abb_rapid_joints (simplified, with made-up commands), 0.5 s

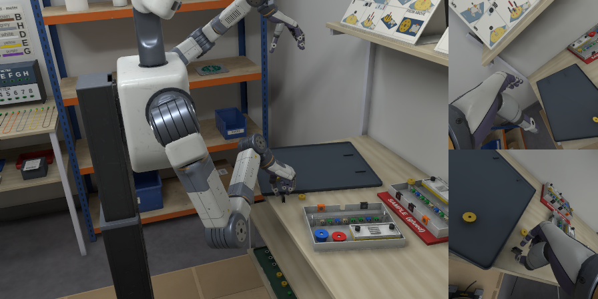R joints 15 5 -54 110 -17 -97 58, 431 17 38, 0 0 -100, 99 -13 0, 10, tips 15 29 125, 15 65 126, 7 44 74, -10 40 66, -21 39 59. L joints 96 57 -58 103 75 -98 40, 551 297 464, 0 0 -100, -100 0 0, 96, tips 15 12 123, 21 -106 124, 4 -106 125, -13 -107 122, -28 -104 102. Torso joints 765. Base. Camera -8 -1138 814, 19 88 -44, 97 -23 -6
T_ROB_R: MoveAbsJ [15.4,5.5,-54.4,110.2,-16.8,-96.8,58.2], v10, fine, tool0;
T_ROB_R: g_MoveTo 10.5;
T_ROB_R: Set_thumb [14.8,28.8,124.5];
T_ROB_R: Set_index [15.5,64.5,125.7];
T_ROB_R: Set_middle [6.6,44.0,74.0];
T_ROB_R: Set_ring [-9.9,40.2,65.8];
T_ROB_R: Set_little [-21.5,39.3,59.5];
T_ROB_L: MoveAbsJ [95.6,57.3,-58.4,103.1,75.0,-97.8,40.2], v10, fine, tool0;
T_ROB_L: g_MoveTo 96.0;
T_ROB_L: Set_thumb [15.1,12.0,123.1];
T_ROB_L: Set_index [21.1,-105.7,124.2];
T_ROB_L: Set_middle [4.0,-106.2,125.3];
T_ROB_L: Set_ring [-12.5,-106.9,121.5];
T_ROB_L: Set_little [-28.1,-104.4,102.2];
Set_torso [764.9];
Set_base [0.0,0.0,0.0];

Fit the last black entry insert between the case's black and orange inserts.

T_ROB_R: MoveAbsJ [14.6,5.9,-54.6,108.4,-17.3,-94.3,59.1], v40, fine, tool0;
T_ROB_R: g_MoveTo 10.1;
T_ROB_R: Set_thumb [15.0,28.7,124.8];
T_ROB_R: Set_index [14.5,64.5,125.7];
T_ROB_R: Set_middle [6.6,43.9,73.2];
T_ROB_R: Set_ring [-9.9,40.2,65.1];
T_ROB_R: Set_little [-21.4,39.5,59.5];
Set_base [0.1,0.0,0.0];
